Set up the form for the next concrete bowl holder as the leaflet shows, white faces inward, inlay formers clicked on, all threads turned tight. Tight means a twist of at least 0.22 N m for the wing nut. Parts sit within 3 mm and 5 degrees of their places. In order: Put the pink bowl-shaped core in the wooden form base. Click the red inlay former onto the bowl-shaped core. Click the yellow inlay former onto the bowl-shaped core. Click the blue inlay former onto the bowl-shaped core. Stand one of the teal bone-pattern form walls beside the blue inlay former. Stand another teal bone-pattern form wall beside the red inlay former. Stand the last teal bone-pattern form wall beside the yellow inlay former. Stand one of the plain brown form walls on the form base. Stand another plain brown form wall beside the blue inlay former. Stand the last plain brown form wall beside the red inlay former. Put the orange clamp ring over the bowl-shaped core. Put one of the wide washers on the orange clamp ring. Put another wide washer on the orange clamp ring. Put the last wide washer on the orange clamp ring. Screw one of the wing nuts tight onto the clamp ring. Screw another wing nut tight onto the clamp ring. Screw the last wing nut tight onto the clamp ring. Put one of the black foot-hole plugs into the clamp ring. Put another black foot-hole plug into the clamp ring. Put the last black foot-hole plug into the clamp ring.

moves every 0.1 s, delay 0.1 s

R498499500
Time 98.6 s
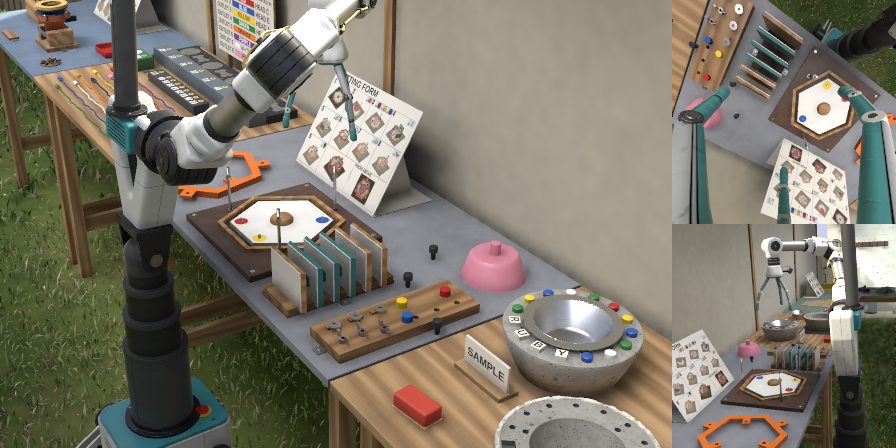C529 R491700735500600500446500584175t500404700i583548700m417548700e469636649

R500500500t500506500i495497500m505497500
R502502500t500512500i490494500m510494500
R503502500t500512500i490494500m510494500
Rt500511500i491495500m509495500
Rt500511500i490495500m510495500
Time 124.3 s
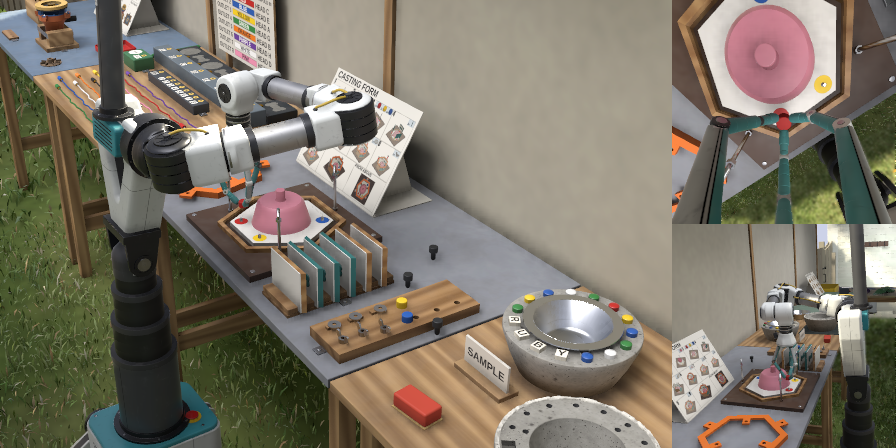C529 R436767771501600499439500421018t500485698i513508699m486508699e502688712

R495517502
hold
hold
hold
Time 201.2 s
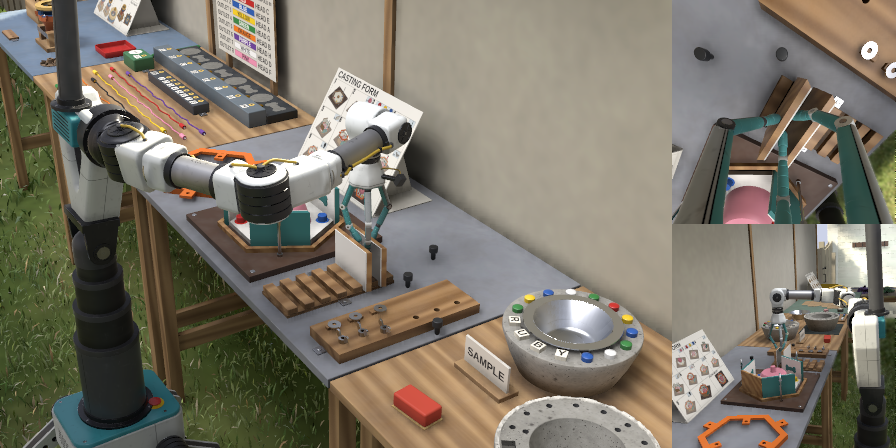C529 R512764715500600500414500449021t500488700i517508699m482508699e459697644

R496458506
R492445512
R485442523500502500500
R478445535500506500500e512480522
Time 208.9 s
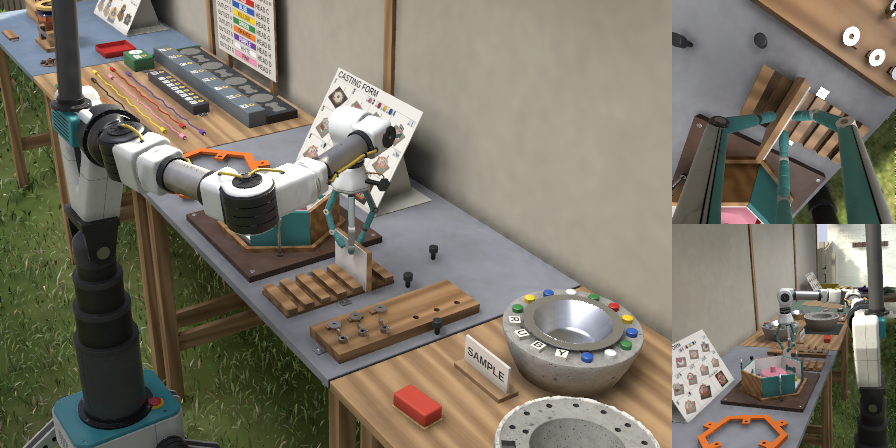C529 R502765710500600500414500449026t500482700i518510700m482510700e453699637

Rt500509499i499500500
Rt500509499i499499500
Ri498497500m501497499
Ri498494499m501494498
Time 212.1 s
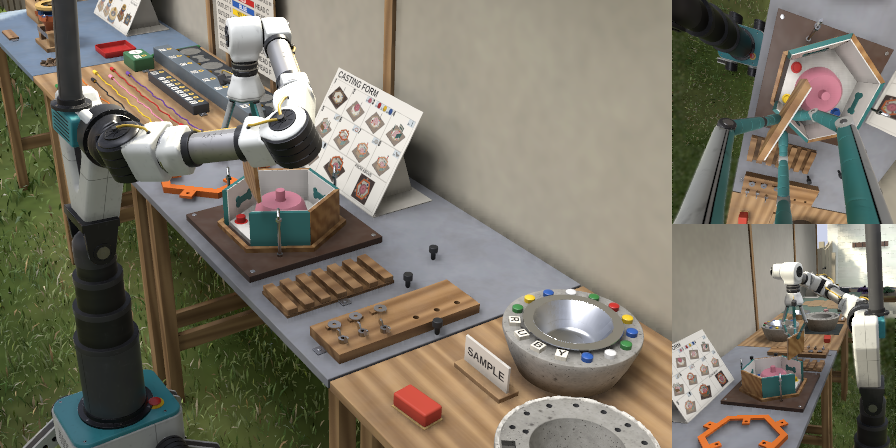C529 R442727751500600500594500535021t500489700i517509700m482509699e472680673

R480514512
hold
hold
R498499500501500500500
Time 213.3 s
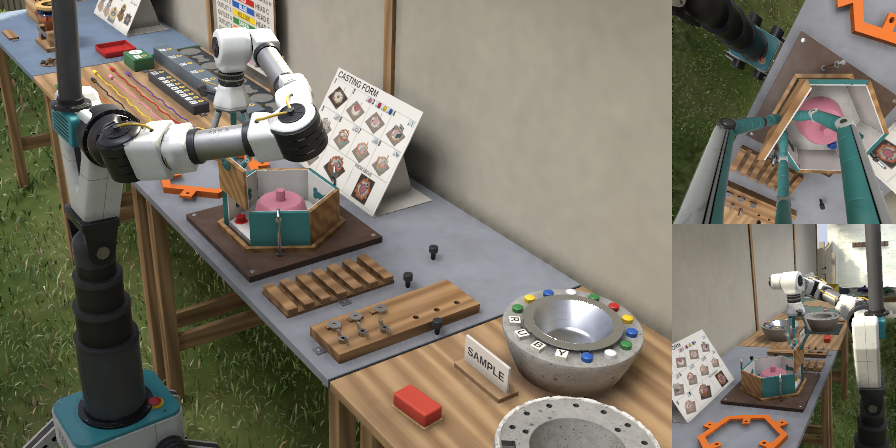C529 R433738757495600498586506551021t500489700i517509700m482509699e475685681

R499545501e502522493
R501542502
R502536503
R501530502
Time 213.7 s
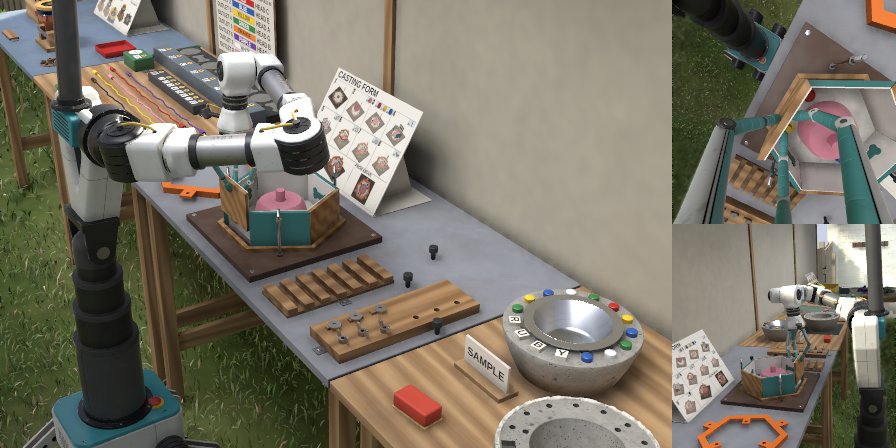C529 R433751757494600497585507552021t500489700i517509700m482509699e476690681

R500523501
R499517501
R499512501
R499507501
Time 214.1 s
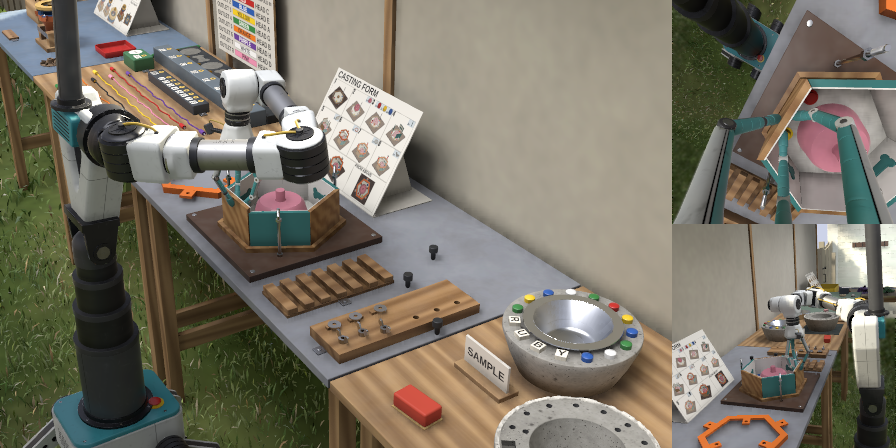C529 R434760757494600497585507552021t500489700i517509700m482509699e476695680

hold
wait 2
Rt500504499i500501500m500501500
R499499500t500499500i500500501m500500501
Ri501500500m499500500
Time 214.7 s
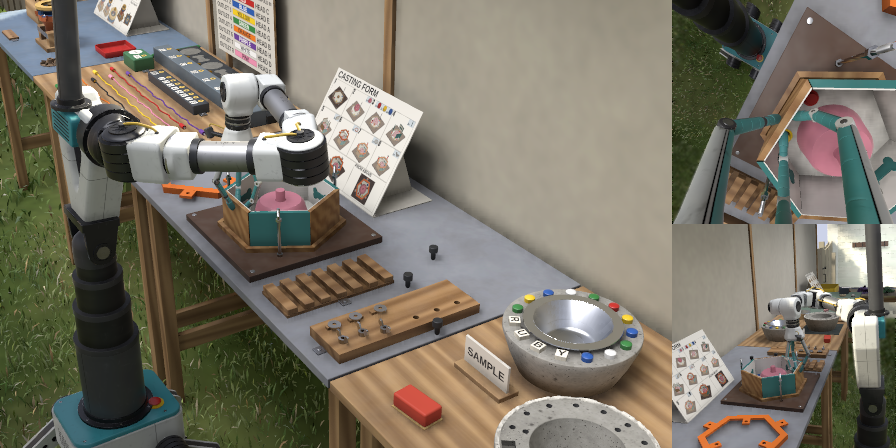C529 R434762757494600497585506552022t500489700i517510700m482510699e476696680

Rt500498500i502499500m498499500
R499499501t500498500i502500500m497500500
R500497501t500497500i503501500m497501500
R500489501t500488500i507504500m493504500
R499477502t500484500i511507500m489507500
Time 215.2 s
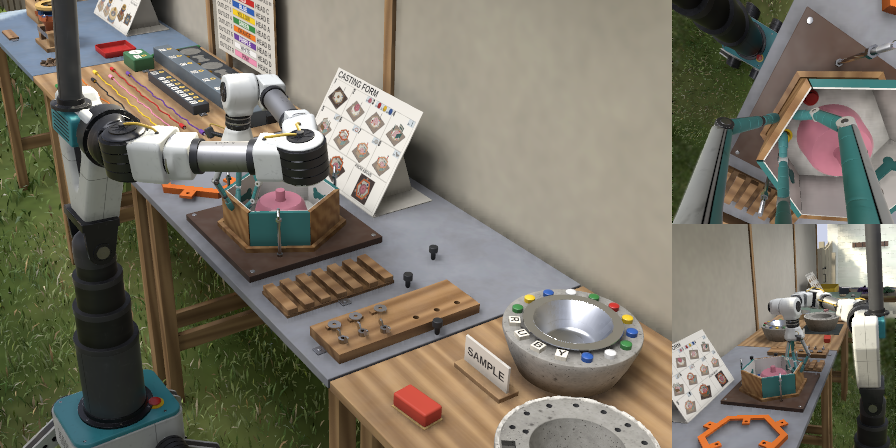C529 R434762757494600497585507552027t500485700i519510700m480510700e476696680

R494461506500502500500t500482499i514509500m486509500e499481506
R489451513500503500500t500484499i515509500m485510500e500473516
R478456527500508499500t500484500i515509500m485510500
R470468541499512499500t500483500i515509500m485509500
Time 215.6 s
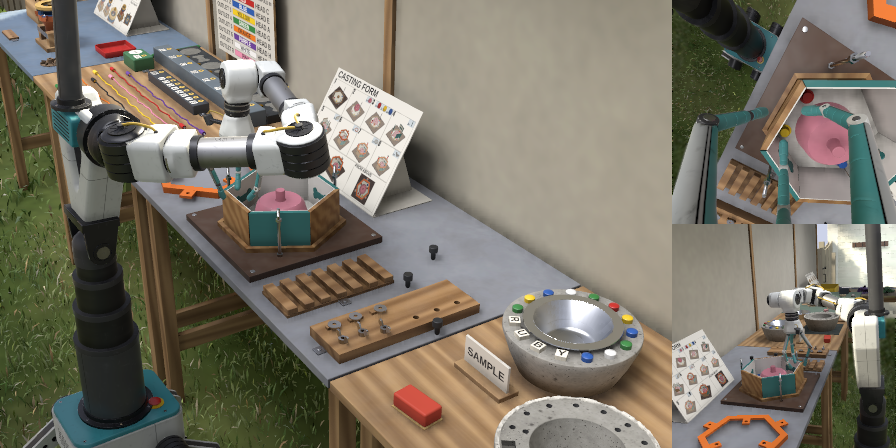C529 R434752759494600497586506550065t500464700i535520700m465520700e476690683

R463484552499518499500t500483500i515509500m485509500
R462496558499523499500t500483500i515509500m485509500e498481572
R463506560500527498500t500484500i515509500m485509500e492483572
R465511561500528498500t500484499i515509499m485509499e489486569
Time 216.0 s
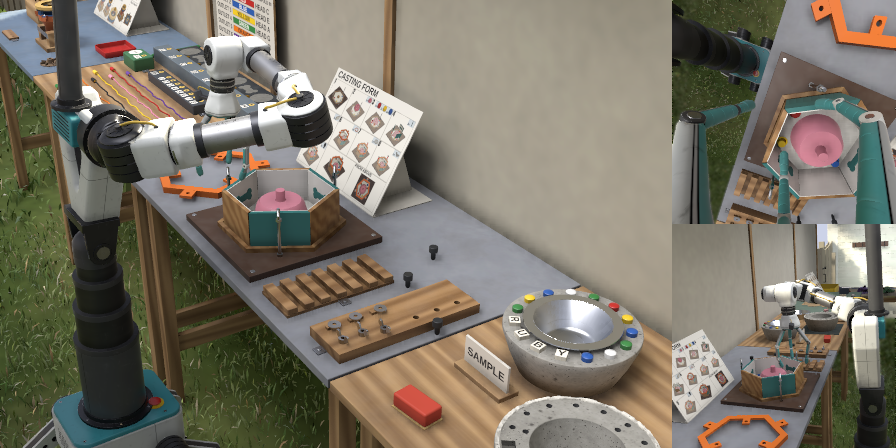C529 R424744774495600497594506534111t500441700i554531700m445532700e477682704

R468516562500528498500t500483499i515508499m485508499
R472518563500528498500t500483500i515508500m485508500
R475520563501528498500t500483500i515508500m486508500
R477522562501529498500t500485500
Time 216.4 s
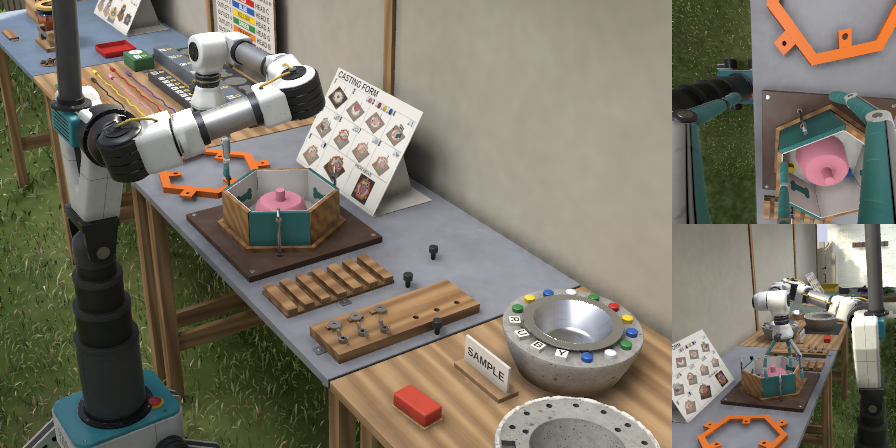C529 R414749794496600497600504503157t500418699i574543700m425543699e473678729

R480523563501529498500t500491500
R482523564501528498500e474505553
R485524565501528498500e472507551
R487524565502528498500e471510548
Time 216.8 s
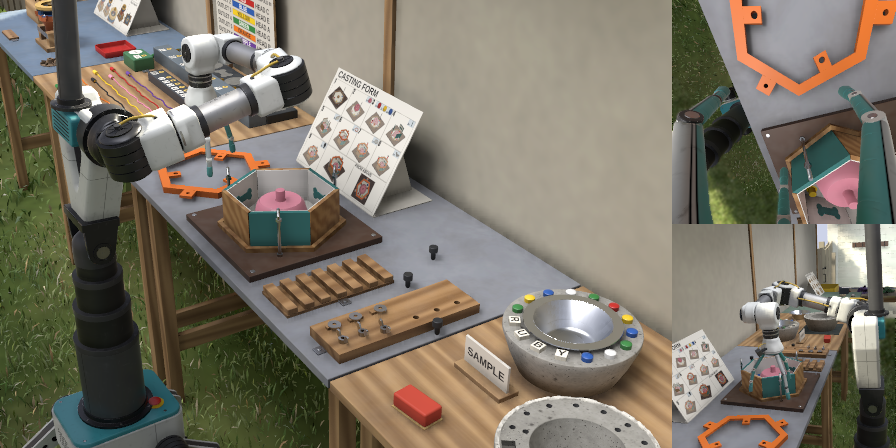C529 R407757815498600498596501471175t500403699i584548700m416548699e465679748

R490525565502527498500e470512545
R493525565502526498500
R495526564502522499500
R497526562502517499500
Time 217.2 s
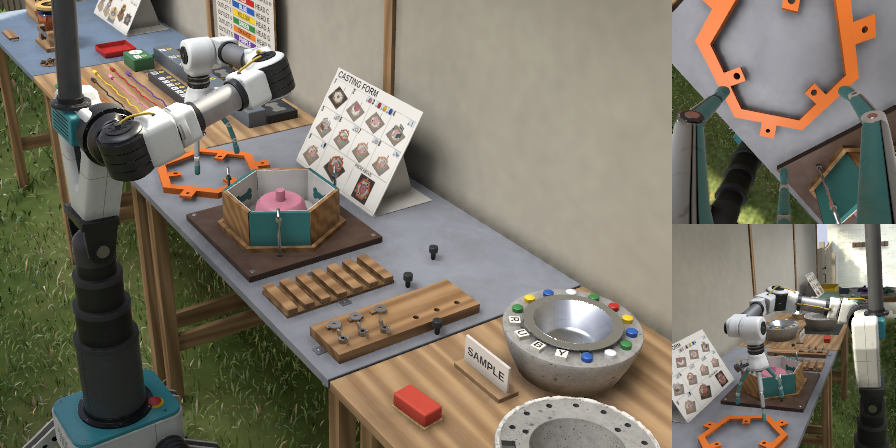C529 R404766839499600498580500440175t500403699i584548700m416548699e452684768

R499524551501511499500
R500520537
R500513521
R500506510
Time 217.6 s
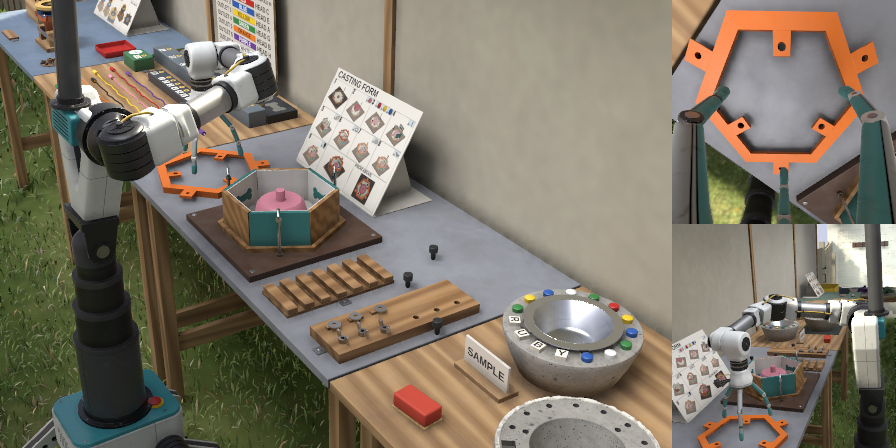C529 R404773854500600498572499430175t500403699i584548700m416548699e444689776

hold
hold
R499499499501500500500
hold
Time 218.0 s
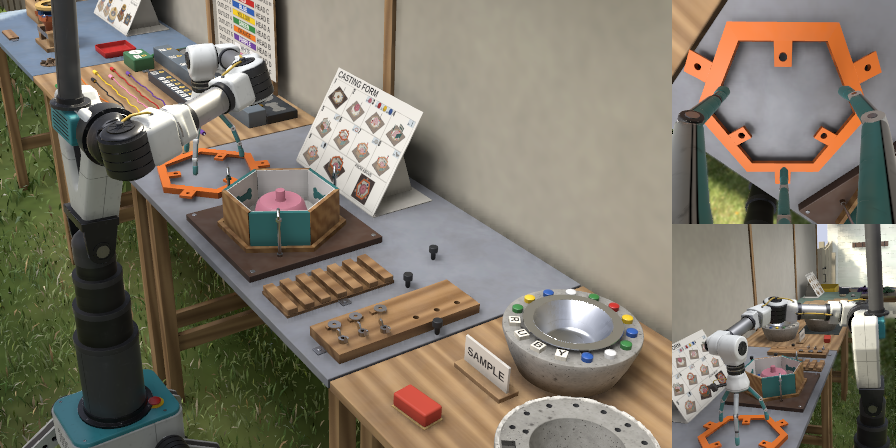C529 R404775857500600499572499430175t500403699i584548700m416548699e443690778

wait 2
R499499500
R499500500
R499505501
R498511502
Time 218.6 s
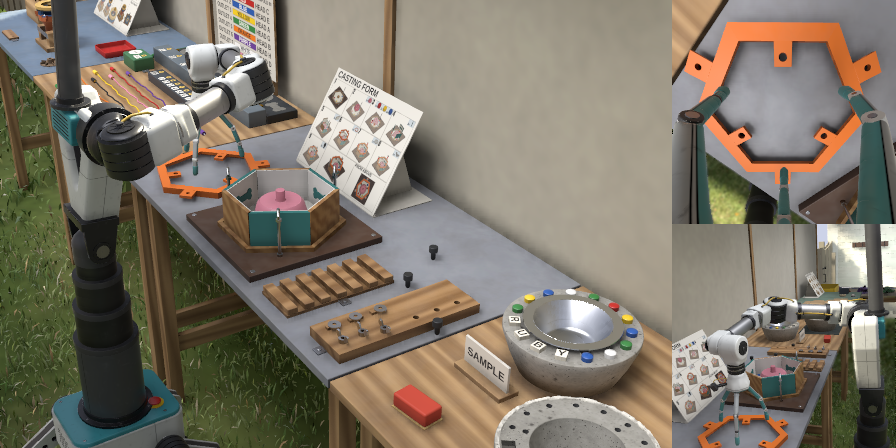C529 R404775857500600500572500430175t500403699i584548700m416548699e443690778

R498520502
R498525502
R498526501
R499522501
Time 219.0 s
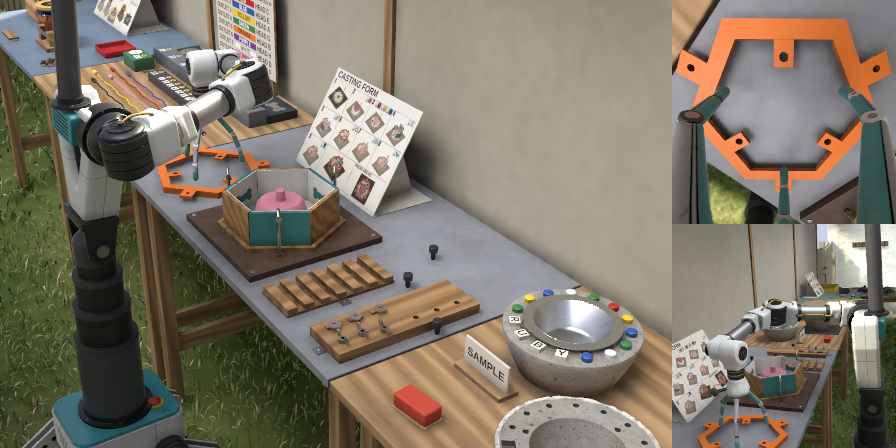C529 R404780858500600500572500430175t500403699i584548700m416548699e442693779

R499514500
hold
hold
hold
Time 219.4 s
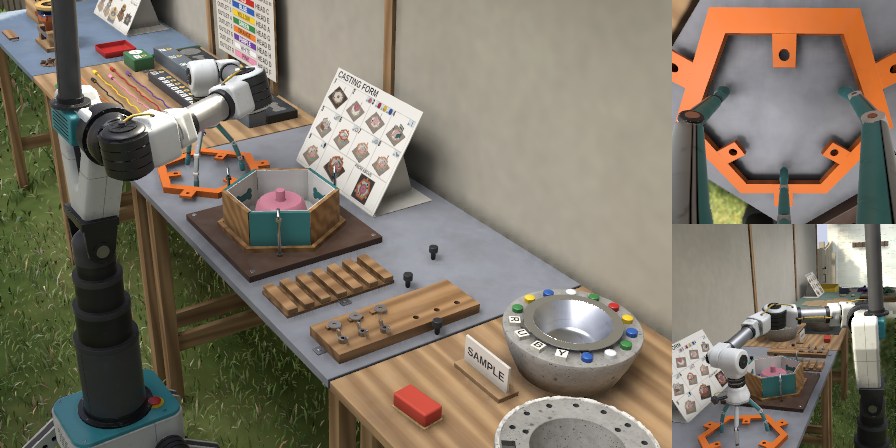C529 R404786858500600500572500430175t500403699i584548700m416548699e442697779

Ri499500500
hold
R499500499
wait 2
Rt500490496i508504497m491505496
Rt500479490i518511490m482511490
Rt500479490i518511490m482510490
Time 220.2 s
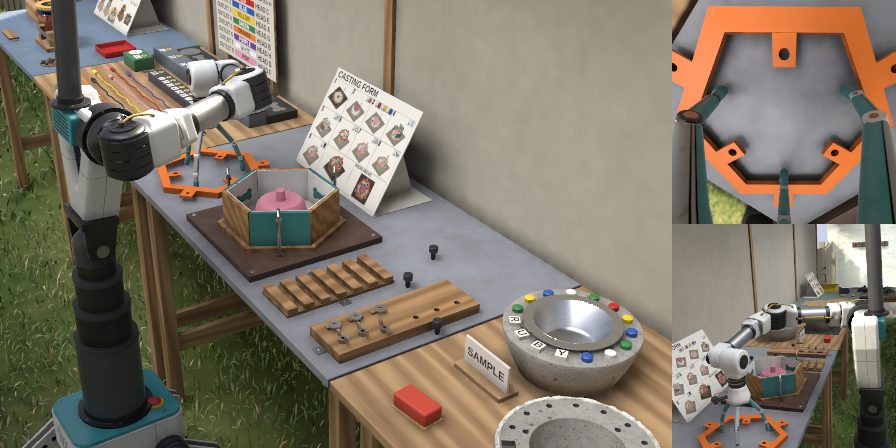C529 R404787858500600500572500430175t500397697i588551698m411551697e442697779

Rt500488494i512507492m489506494
Rt500490495i510506494
R499499500t500489495i511507494m490506495
Rm488509493
Rt500487493i512509492m486511490
Rt500483490i516512489m484513488
Rt500482489
hold
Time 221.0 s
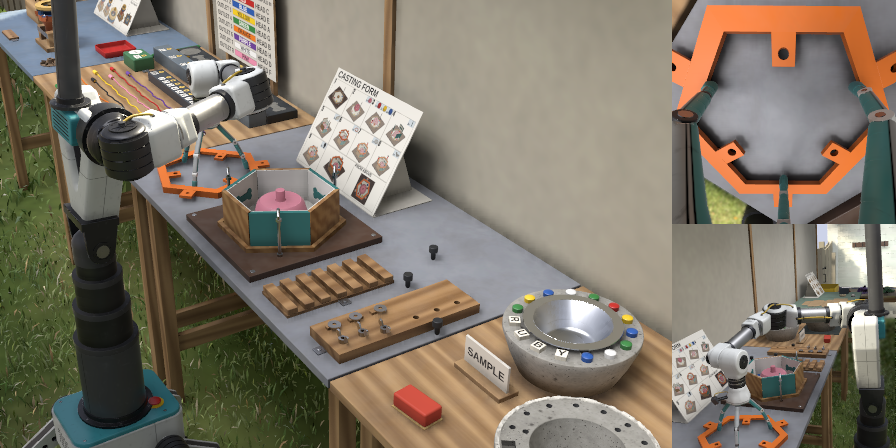C529 R404787858500600500572500430175t500389693i595554694m405554694e442697779

hold
R499490500
R500479499
R501461497
R503447493
R508437486500499500500
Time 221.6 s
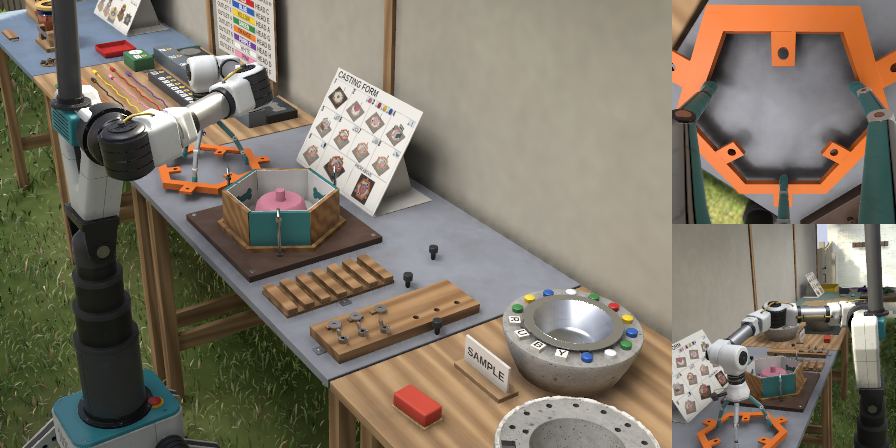C529 R404782858500600500572500430175t500388693i595554695m405554694e443694778

R514434477500497500500
R520438467500496500500
R526444459500495500500
R530453452499495500500
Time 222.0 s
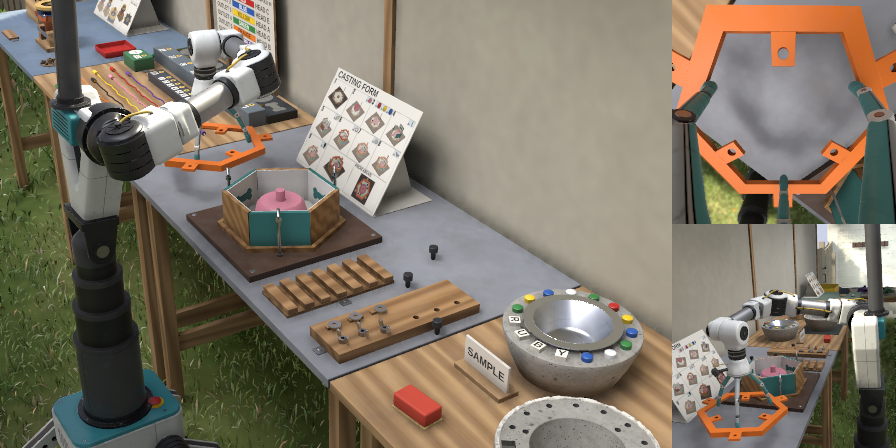C529 R408762852500600500573500432175t500388693i595554695m405554694e448683771

R534461447499495500500
R536470443499495500500e534482445
R538475441499495500500
R538481440499494500500
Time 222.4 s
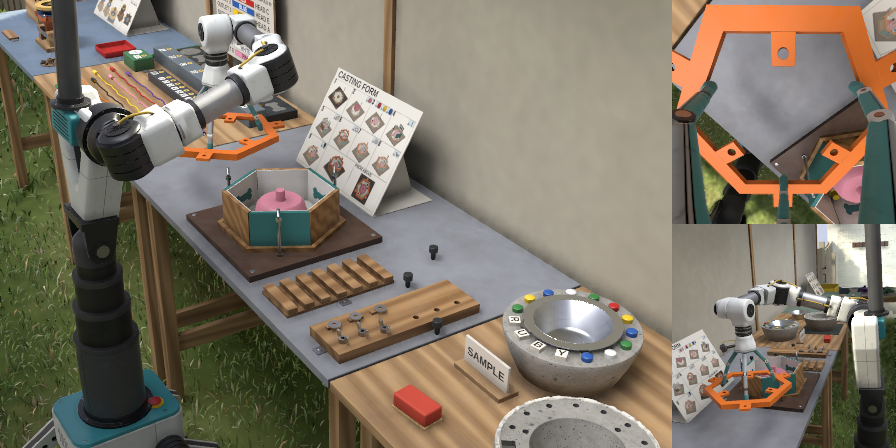C529 R419748835500600501577500437175t500388693i595554695m405554694e459675755

R539485440499494500500
R539490439499494500500
R540492439499495500500
R539494439499495500500
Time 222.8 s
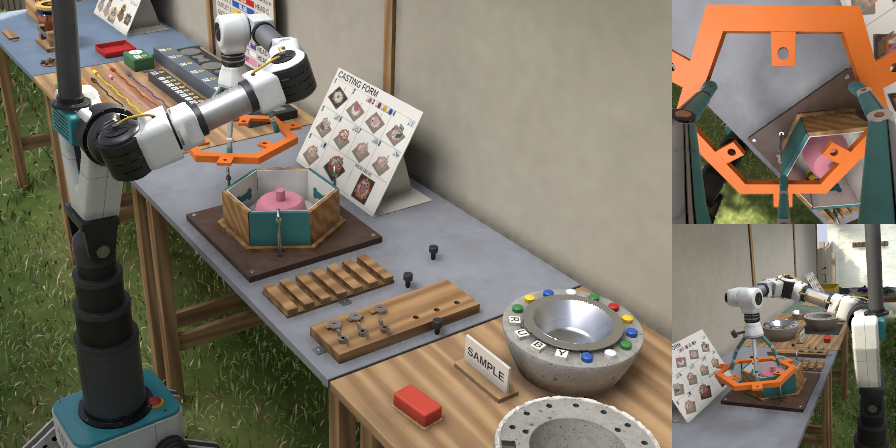C529 R432743815500600501582500442175t500388693i595554695m405554694e469673734

R539496439499495500500e515506430
R539498439499495500500
R539501439499495500500
R538506440
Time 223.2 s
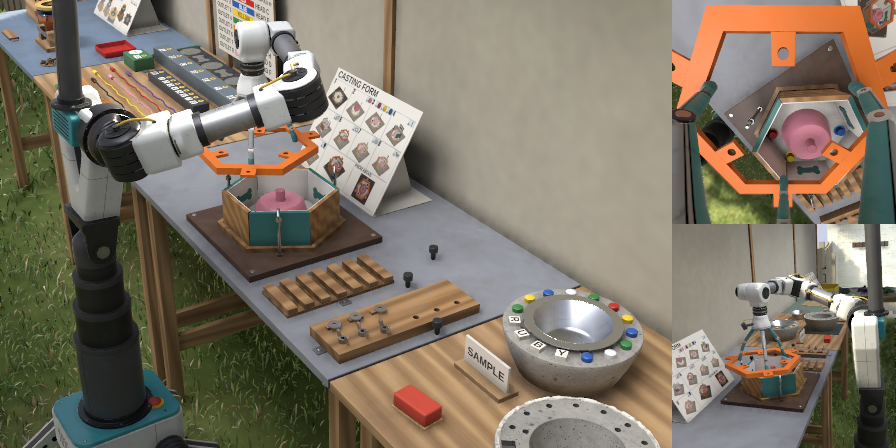C529 R446742795500600500585501447175t500388693i595554695m405554694e475675711

R536512444499497499500
R527518456
R518521471
R508516485
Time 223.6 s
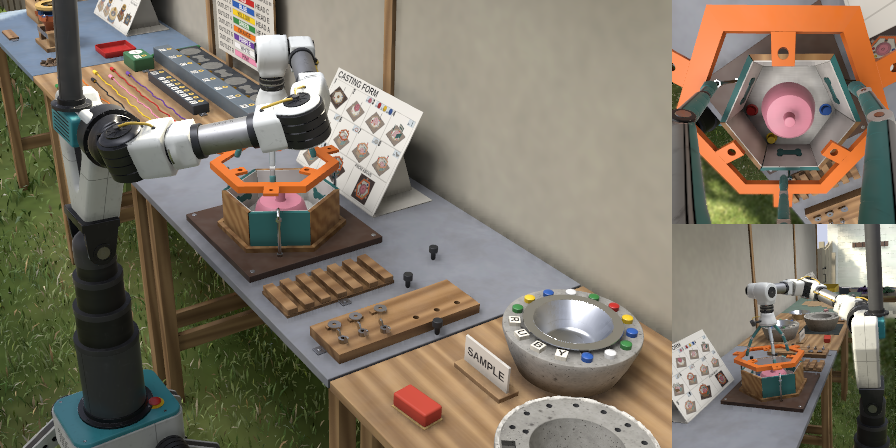C529 R458746776500600500587500451175t500388693i595554695m405554694e476681690

hold
R499502499500500500500
hold
hold
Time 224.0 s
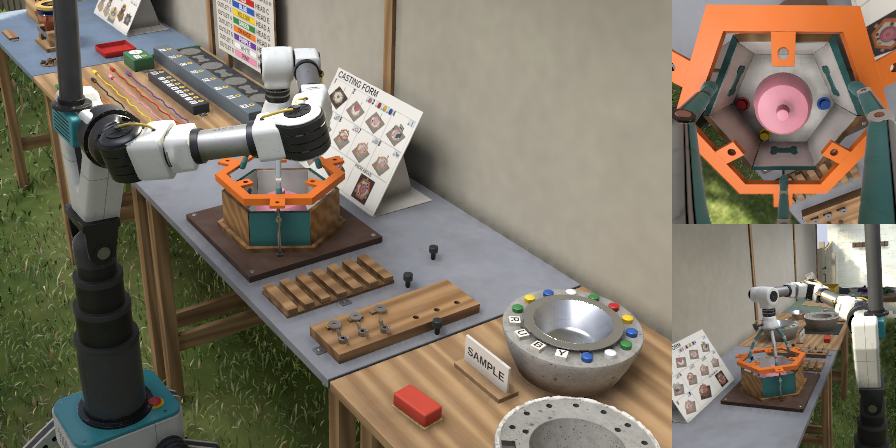C529 R460751772500600500587500451175t500388693i595554695m405554694e476684686

hold
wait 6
R499501499e499500496
R499503499e499500495
R499505499499499499500
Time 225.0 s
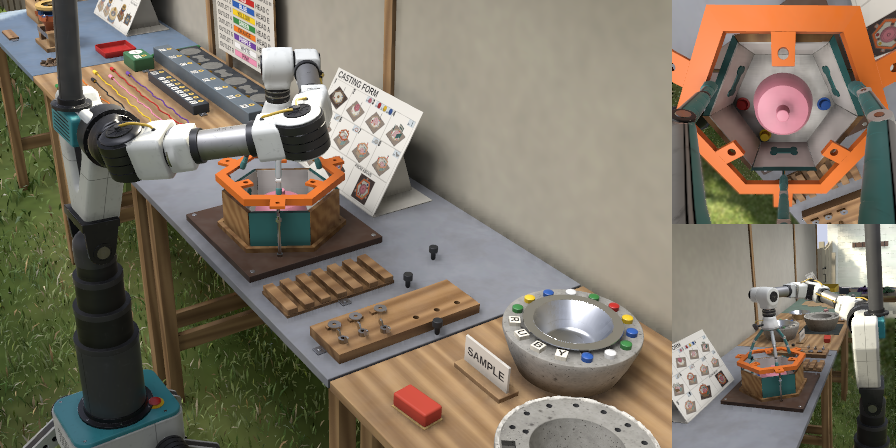C529 R460751772500600500587500451175t500388693i595554695m405554694e476684685

R499505500
R499505500
R498505500500500500500
R498504500
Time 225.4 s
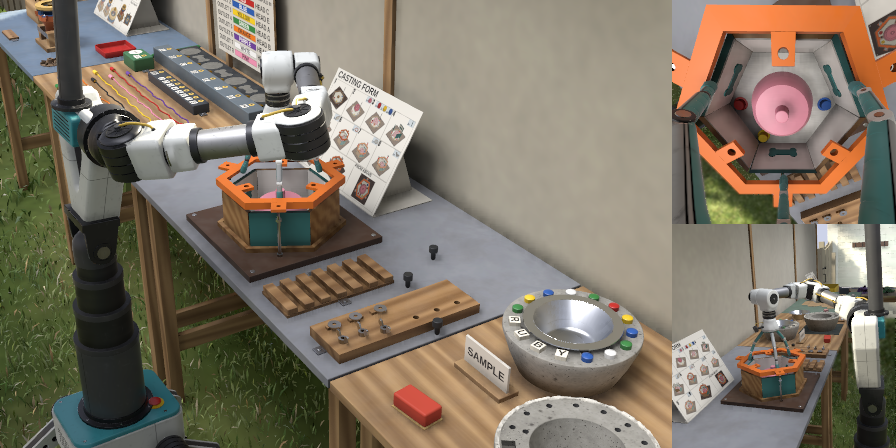C529 R461754772501600499588499452175t500388693i595554695m405554694e476684685

R498502500
hold
hold
hold
hold
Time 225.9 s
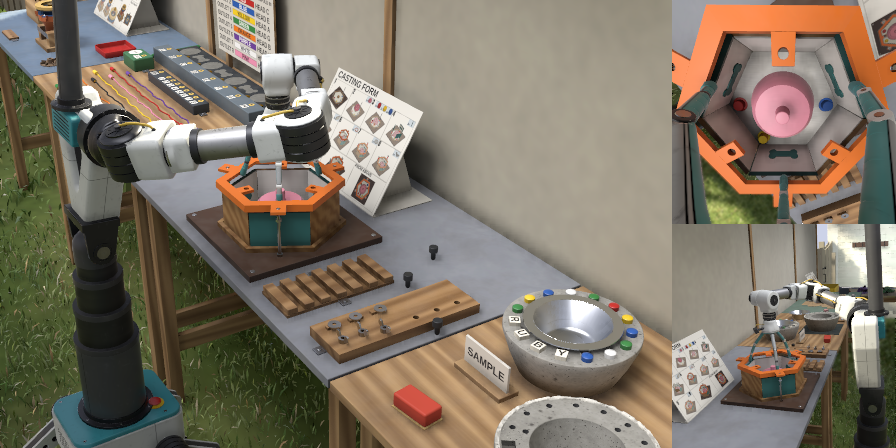C529 R460755772500600500587499451175t500388693i595554695m405554694e476685685

R499501501
R499505501
R498508501
R498508500
R498505500
